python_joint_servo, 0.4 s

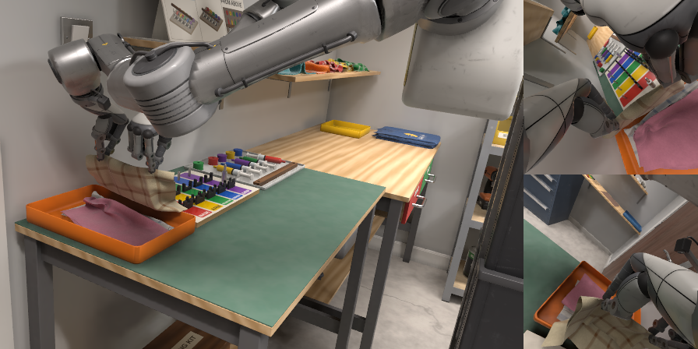R joints 90 14 -121 69 -12 14 100, 599 184 147, 10 3 -99, -1 100 3, 0, tips 15 31 134, 20 43 131, 7 49 68, -11 47 60. L joints 48 33 -38 74 79 -67 -64, 741 166 146, 22 0 -97, 0 100 0, 0, tips 17 -41 135, 18 -55 135, 7 -48 68, -11 -46 60. Torso joints 858. Base. Camera 10 885 434, 40 -87 -29, -89 -45 11
right.servo_j([1.579, 0.240, -2.113, 1.209, -0.218, 0.239, 1.747])
right.gripper.move(0.000)
right.move_thumb(0.015, 0.031, 0.134)
right.move_index(0.020, 0.043, 0.131)
right.move_middle(0.007, 0.049, 0.068)
right.move_ring(-0.011, 0.047, 0.060)
left.servo_j([0.844, 0.583, -0.661, 1.297, 1.387, -1.177, -1.118])
left.gripper.move(0.000)
left.move_thumb(0.017, -0.041, 0.135)
left.move_index(0.018, -0.055, 0.135)
left.move_middle(0.007, -0.048, 0.068)
left.move_ring(-0.011, -0.046, 0.060)
torso.move(0.858)
base.move(0.000, 0.000, 0.000)

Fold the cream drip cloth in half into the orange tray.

right.servo_j([1.466, 0.183, -2.027, 1.098, -0.210, 0.245, 1.660])
right.move_thumb(0.018, 0.060, 0.123)
right.move_index(0.024, 0.026, 0.121)
right.move_middle(0.007, 0.048, 0.068)
left.servo_j([0.822, 0.601, -0.643, 1.236, 1.422, -1.174, -1.214])
left.move_thumb(0.021, -0.070, 0.122)
left.move_index(0.024, -0.025, 0.119)
left.move_ring(-0.011, -0.045, 0.061)
